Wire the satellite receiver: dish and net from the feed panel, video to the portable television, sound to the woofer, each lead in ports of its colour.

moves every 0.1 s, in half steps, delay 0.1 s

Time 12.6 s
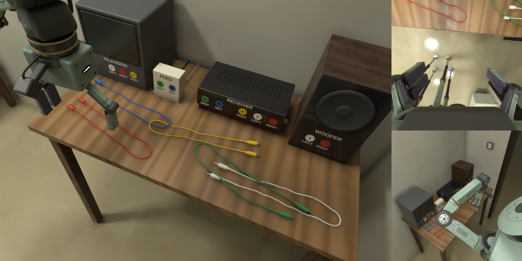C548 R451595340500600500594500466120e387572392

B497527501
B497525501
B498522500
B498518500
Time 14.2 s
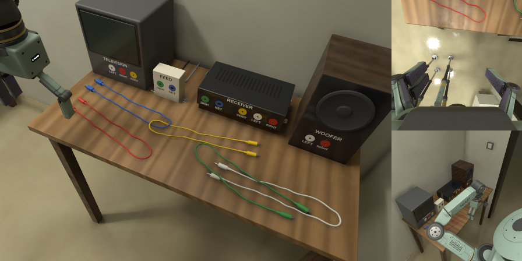C548 R431596348500600500595500470114e366573398

R493544593504466499460
R493548599504464501460e441524513
R495548603504462501460e432500500
R495546603506462500460e437492494
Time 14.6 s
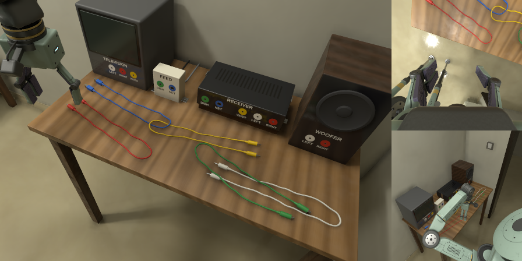C548 R430605366500600503600500493079e355579402

R493546606506460500460
R495548603506460500466
R497550602506462500500
R494548601504464501500
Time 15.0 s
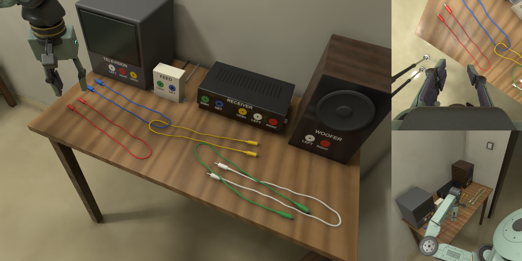C548 R429615388498600506598500522043e345580401

R495546603504462501500
R495548603504462501500
R495548603507462502500
R495548603507460502500
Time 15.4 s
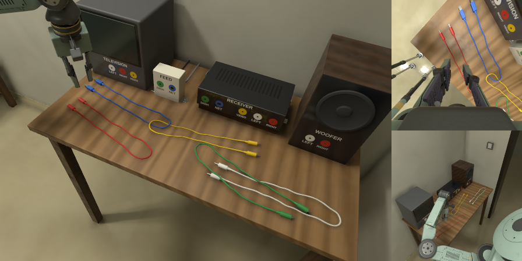C548 R427625410495600507588501547027e342584403

R496546601505462503500
R496548601505462503500
R497550598505464503500
R497552585505468503500
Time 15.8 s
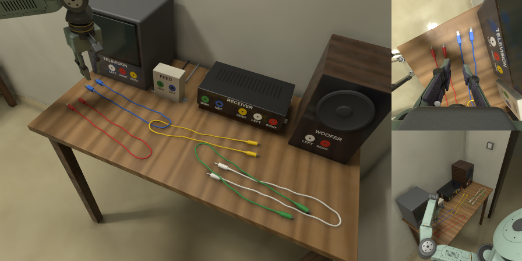C548 R426636432491599508571501570027e345588405

R500554563504476501500
R501556542503484501500
R503546520
R502530506502498499500
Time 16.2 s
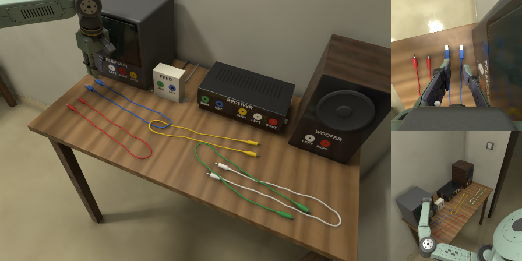C548 R425647446488599508557501582027e349594406

R502512499
R502504499
R500502500
hold
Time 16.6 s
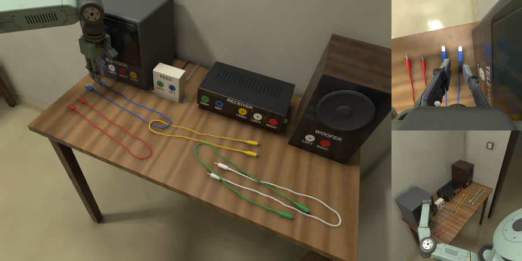C548 R425651447488599508556500583027e349596407

hold
hold
R499508503502500499500
R497518505505502496500
R496530508507502496500
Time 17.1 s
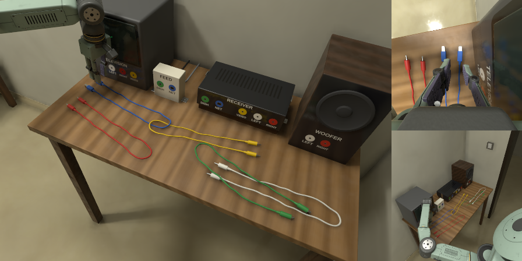C548 R425652447488599509556499583027e349596407

R498538507505502496500
R499540504
R499534503
R500522500
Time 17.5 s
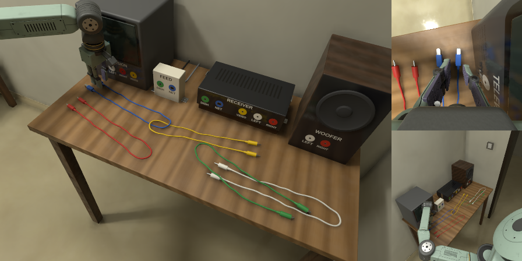C548 R425659448490599512557495582027e346599407

R500512500
R500508500
hold
hold
R500506500502500499473
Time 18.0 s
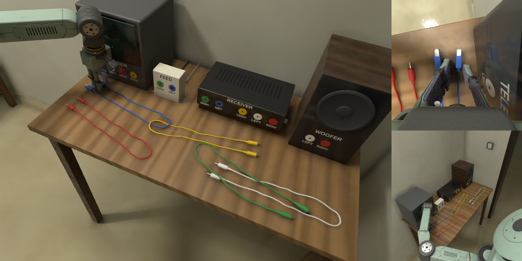C548 R425662448491599512557495582027e346601408

R500504500
hold
hold
hold
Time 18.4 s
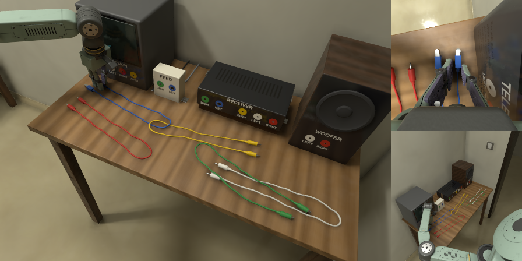C548 R425662448491599513558495582015e346601408

hold
hold
hold
R499490498
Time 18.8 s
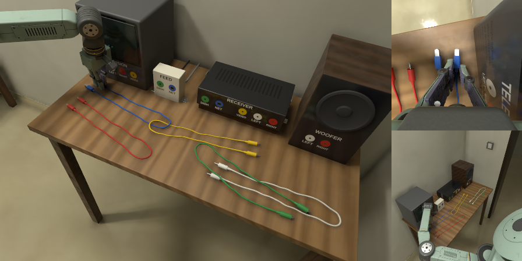C548 R425662448491599513558495582012e346601408

R500476494
R503454484500502500500
R513440475497508499500
R537442458496518499500
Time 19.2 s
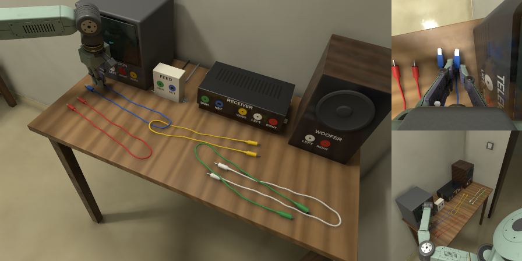C548 R425657447491599513558494581012e345598407

R561452448495528497500
R580460437493534498500
R587464433492538496500
R595466430492542496500
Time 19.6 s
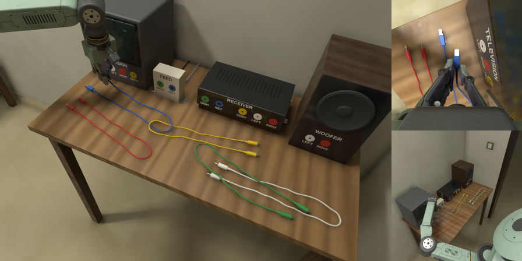C548 R436646436495599511571496570012e352594406

R593466431492540496500
R595466430491540499500
R591468431491540499500
R593468433492540496500
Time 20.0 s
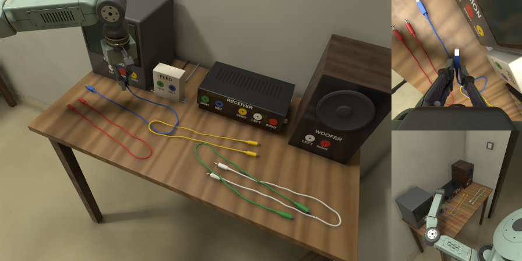C548 R455639422499600506589498546012e367592405

R587472439497536492500
R577482453504528480500
R568492469509520463500
R557504487514512449500
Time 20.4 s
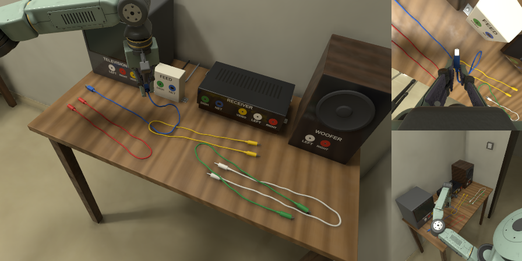C548 R474633409506600504597493522012e381591401

R551510495517506439500e424550530
R548512499517504433500
R548510499517502431500
R546508499515500432500
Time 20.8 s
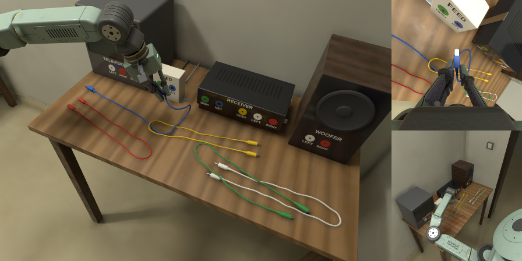C548 R485635407545588513587453512012e369599406

R546510497513500432500
R545510495512502430500
R547510495509504434500e468644494
R549516490505514439500e482646483
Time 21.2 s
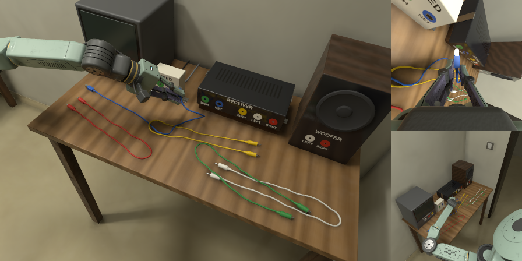C548 R495637406580556521556417505012e358617409

R551524489502524449500e493614479
R551532487498536456500e501550489
R552536485496542463500
R549536490494540470500
